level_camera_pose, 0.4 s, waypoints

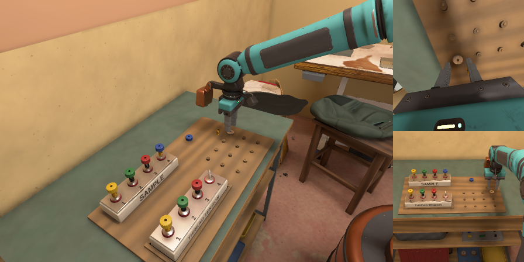R 106 506 719, 0 100 -1, -56 -1 -83, 37. Camera 1279, -3 59 81, 100 4 0
R526627430500600499444499417037

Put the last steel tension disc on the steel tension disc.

R526632430500600500444500417037
